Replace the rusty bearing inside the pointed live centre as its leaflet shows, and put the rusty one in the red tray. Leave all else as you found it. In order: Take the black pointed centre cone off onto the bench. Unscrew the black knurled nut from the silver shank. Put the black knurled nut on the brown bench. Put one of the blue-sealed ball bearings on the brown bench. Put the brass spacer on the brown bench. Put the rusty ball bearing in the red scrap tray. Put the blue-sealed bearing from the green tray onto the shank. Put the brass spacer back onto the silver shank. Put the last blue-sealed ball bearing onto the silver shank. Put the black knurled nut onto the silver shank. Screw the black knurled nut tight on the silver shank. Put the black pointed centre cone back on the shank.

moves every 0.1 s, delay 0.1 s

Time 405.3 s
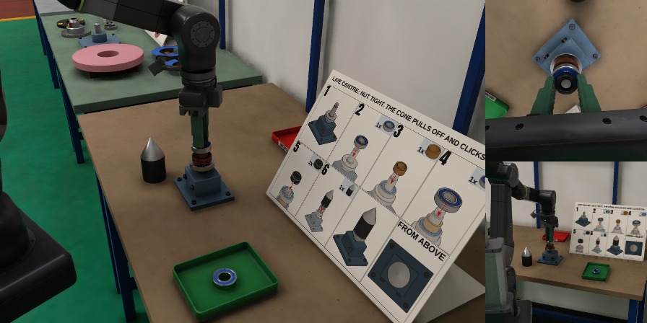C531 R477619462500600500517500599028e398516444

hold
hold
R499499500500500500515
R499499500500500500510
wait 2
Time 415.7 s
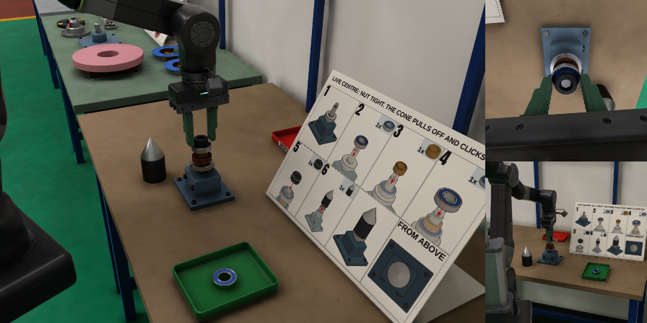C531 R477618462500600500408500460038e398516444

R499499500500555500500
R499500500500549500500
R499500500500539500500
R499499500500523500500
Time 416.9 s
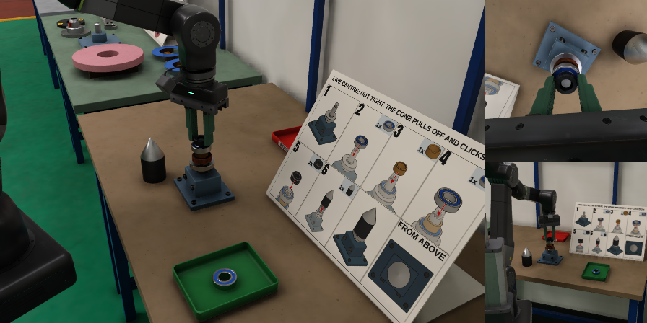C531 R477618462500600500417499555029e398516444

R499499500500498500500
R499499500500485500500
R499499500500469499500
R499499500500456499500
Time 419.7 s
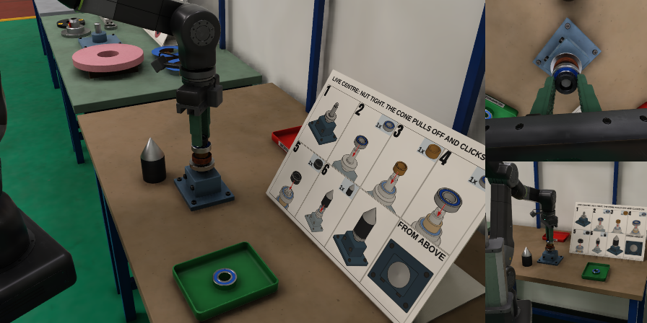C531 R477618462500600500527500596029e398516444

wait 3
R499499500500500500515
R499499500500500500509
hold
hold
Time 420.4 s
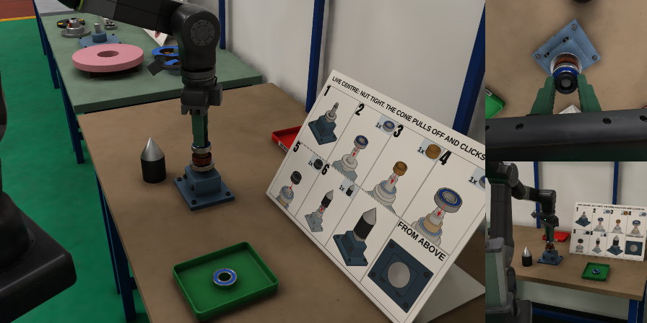C531 R477618462500600500514500599029e398516444

hold
hold
R499500500500508500500
R499500500500523500500
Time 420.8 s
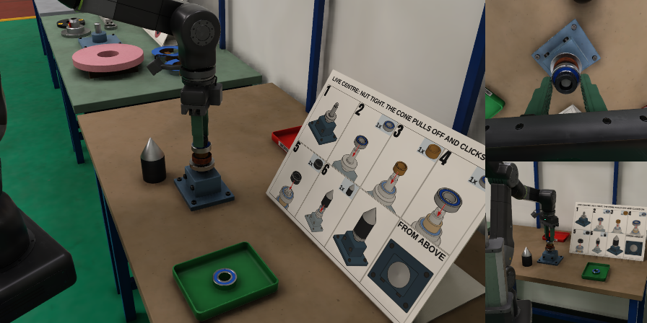C531 R477618462500600500514500599038e398516444

R499500500500538500500
R499499500500549500500
R499499500500554500500
R499499500500556500500
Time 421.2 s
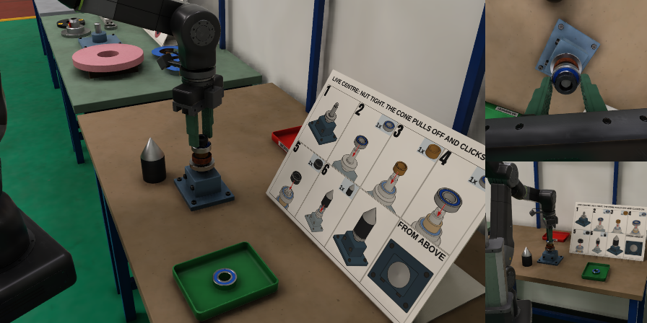C531 R477618462500600500560500580038e398516444

R499500500500556500500
R499500500500556500500
R499499500500557500500
R499499500500557500500
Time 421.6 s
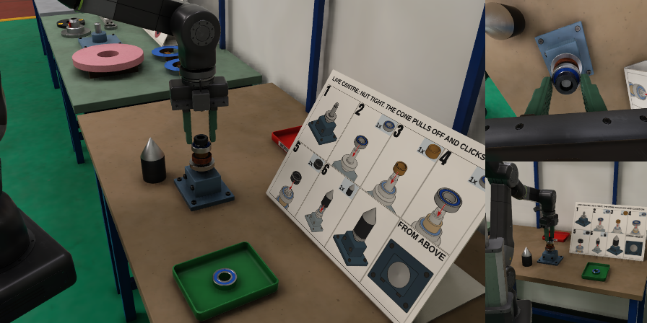C531 R477618462500600500600500509038e398516444

R499499500500556500500
R499500500500556500500
R499500500500556500500
R500499500500556500500
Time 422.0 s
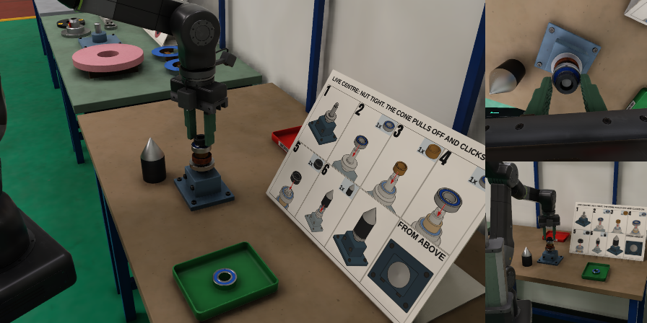C531 R477618462500600500573500432038e397516444

R500499500500556500500
R499500500500556500500
R499500500500556500500
R499499500500557500500
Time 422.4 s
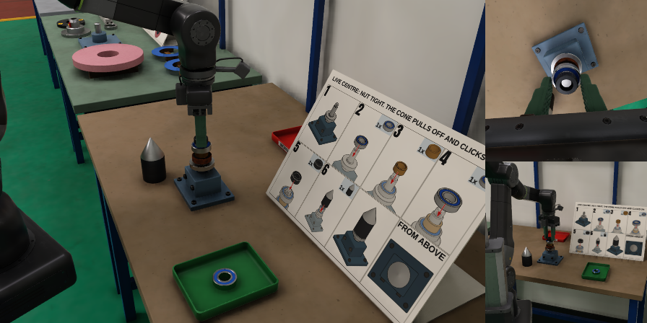C531 R477618462500600500499500400038e398516444

R499499499500557500500
R499499499500556500500
R499499500501556500500
R499500500500556500500
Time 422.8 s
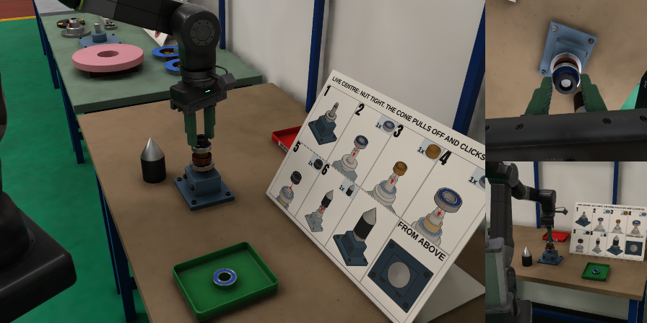C531 R477618462500600500425500434038e398516444

R499500500500556500500
R499500500500556500500
R499499500500552499500
R499499500500545500500
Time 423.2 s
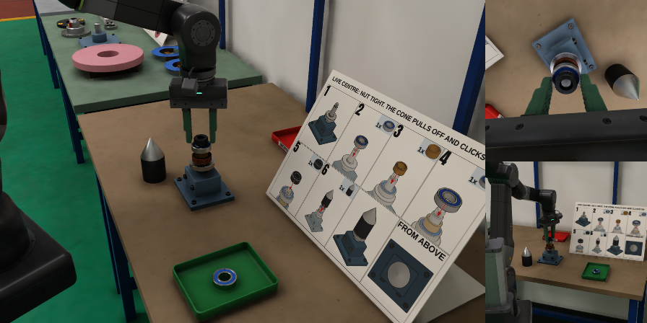C531 R477618462500600500401500511038e398516444

R499499500500531500500
R499500500500515500500
hold
R499499500
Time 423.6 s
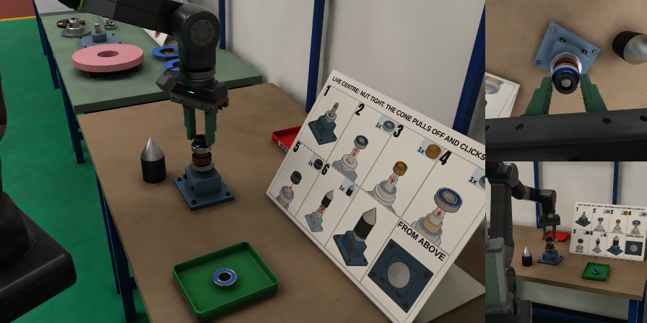C531 R477618462500600500417500555038e398516444

R500499500500499500462
hold
hold
hold
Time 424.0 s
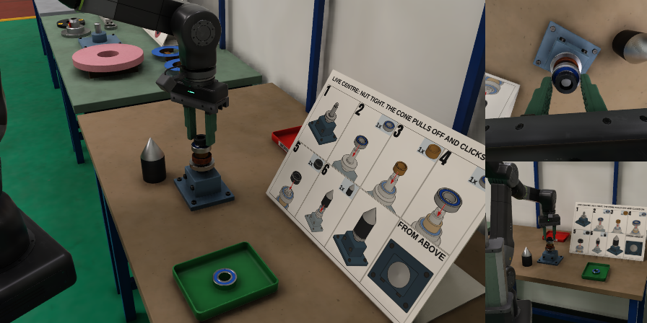C531 R477618462500600500417500555034e398516444

hold
hold
R499499500500492499500
R499499500500477499500
R499499500500462500500
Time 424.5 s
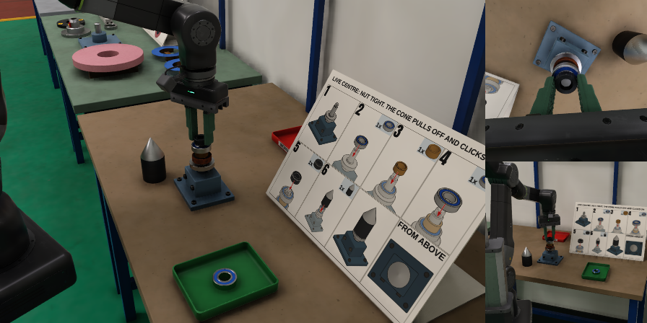C531 R477618462500600500414500551029e398516444

R499499500500451500500
R499499500500446499500
R499499500500444499500
R499499500500444500500
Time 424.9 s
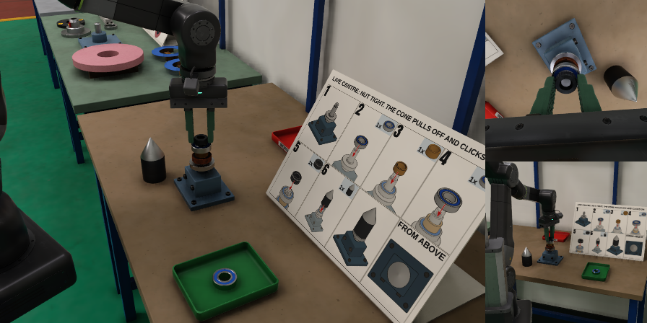C531 R477618462500600500401500487029e398516444

R499499500500444500500
R499499500500444499500
R499499500500443499500
R500499500500443500500
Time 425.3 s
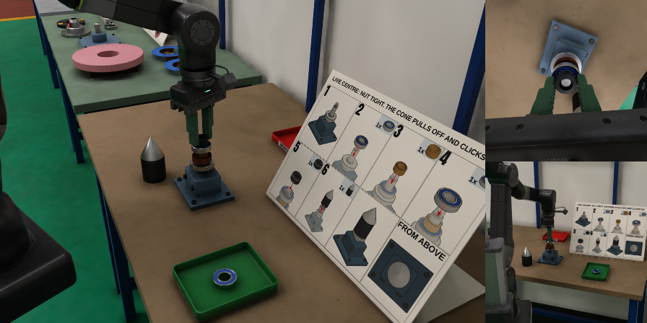C531 R477618462500600500443500418029e397516444

R500499500500444500500
R500499500500444500500
R500499500500444500500
R500499500500444500500
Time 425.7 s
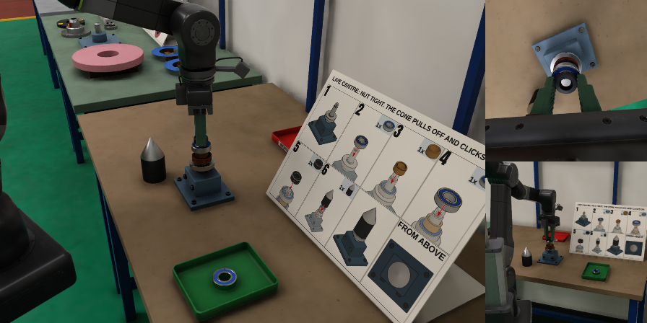C531 R477618462500600500523500403029e398516444

R500499500500443500500
R499499500501443500500
R499499500501444500500
R499499501500444500500
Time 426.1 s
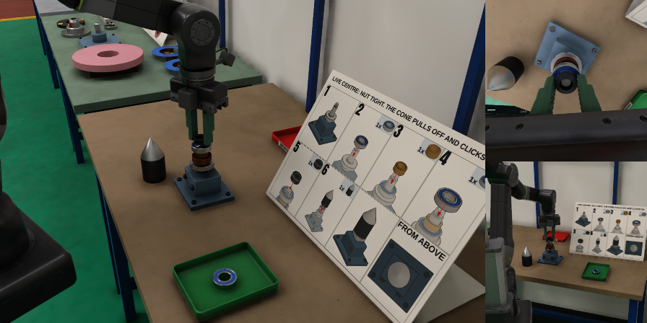C531 R477618462500600500588500452029e397516444

R499499501500444500500
R499499501500444500500
R499499501500443500500
R499499500500443500500
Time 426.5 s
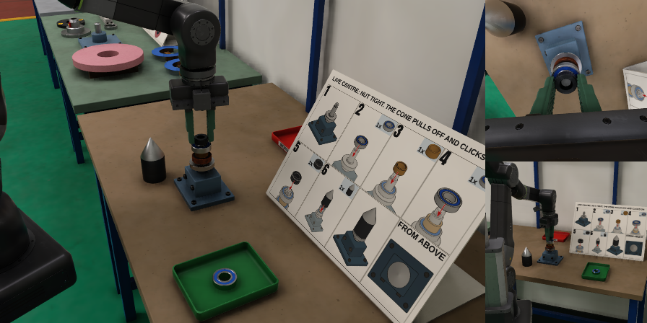C531 R477618462500600500595500532029e397516444

R499499500500444500500
R499499500500448500500
R499499500500455500500
R499499500500469500500
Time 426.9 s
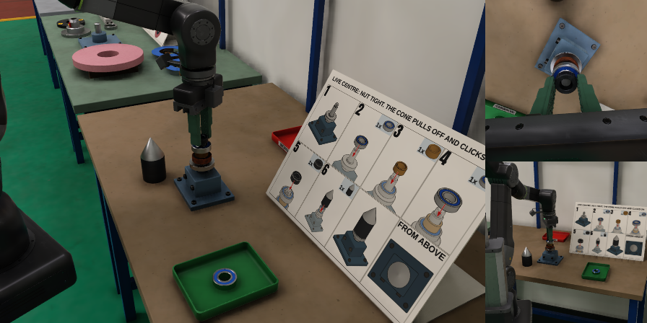C531 R477618462500600500541500591029e397516444

R499499500500485500500
hold
hold
R498499500500501500514
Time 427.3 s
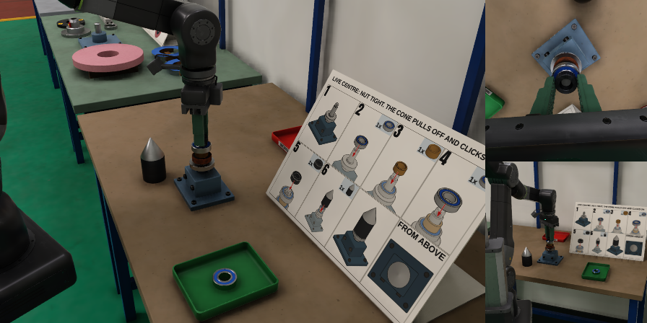C531 R477618462500600500513500599029e398516444

R498499500500501500509
R498499500500500500500
hold
hold
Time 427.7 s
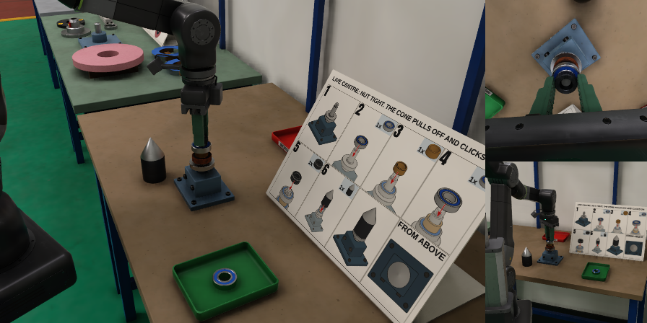C531 R477618462500600500514500599039e397516444

hold
R500500500500503500500
R500500500500516500500
R499500500500531500500
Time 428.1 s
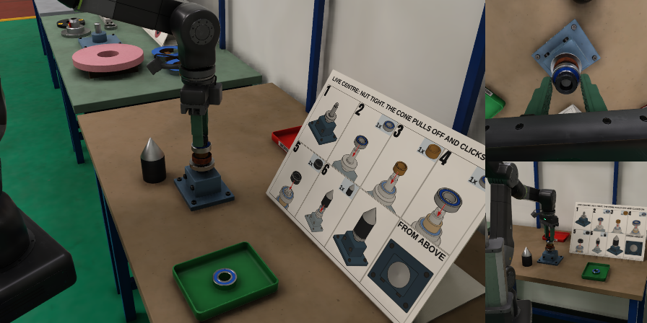C531 R477618462500600500515500599038e397516444

R499499500500544500500
R499499500500552500500
R499499500500555500500
R499500500500556500500
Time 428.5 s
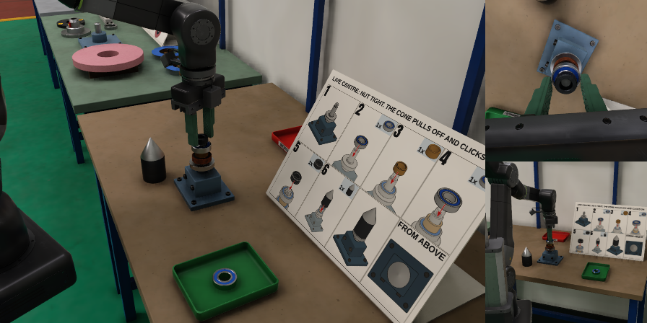C531 R477618462500600500568500573038e397516444

R499500500500556500500
R499500500500556500500
R499499500500556500500
R499499500500557500500
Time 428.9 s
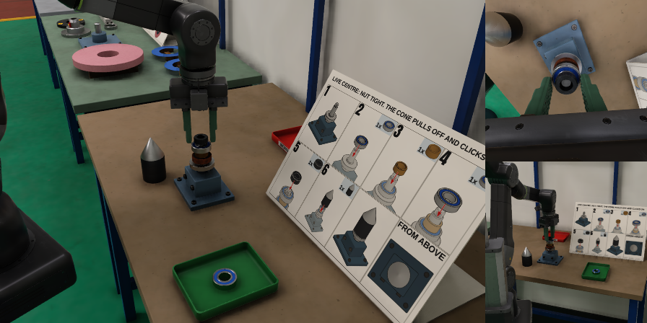C531 R477618462500600500600500499038e397516444

R499499500500557500500
R499499500500556500500
R499499500500556500500
R499500500500556500500
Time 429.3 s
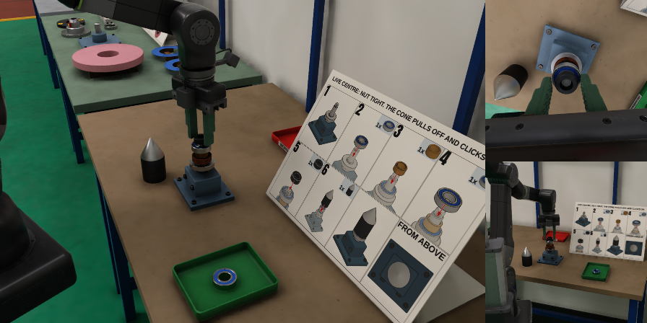C531 R477618462500600500566500425038e397516444

R499500500500556500500
R499500500500556500500
R499499500500556500500
R500499500501556500500
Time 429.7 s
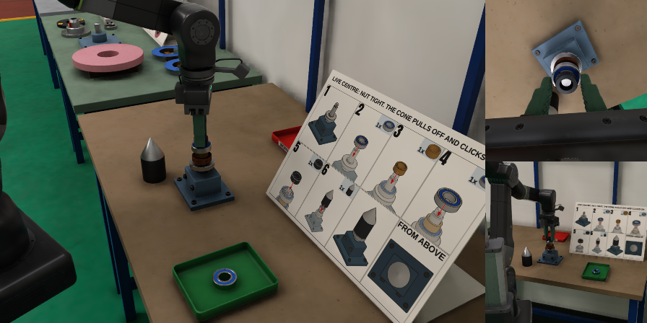C531 R477618462500600500488500401038e397516444

R500499500501557500500
R499500499500557500500
R499500500500556500500
R499499500500556500500
